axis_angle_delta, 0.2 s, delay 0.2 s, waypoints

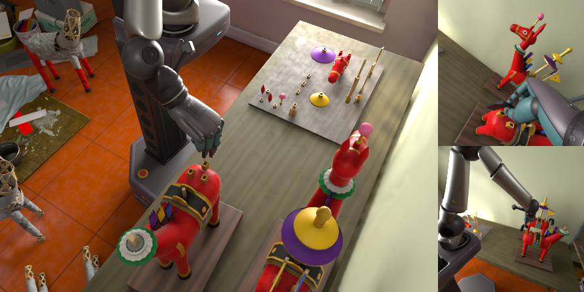R 424 -280 1036, 5 1 -100, 99 16 5, 0, tips 15 35 124, 16 54 126, 6 45 66, -10 41 59, -22 41 53. Base. Camera 734 -622 1672, -37 45 -81, 77 63 0

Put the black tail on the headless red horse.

position: -0.1 -0.2 -0.5; rotation: -0.89 -0.38 -0.25 0.3; thumb: 0.1 0.7 -0.2; index: 0.1 -0.8 -0.2; middle: 0.0 0.0 0.0; ring: 0.0 -0.1 0.0; little: 0.0 -0.1 0.0
base: 0.0 0.0 0.0
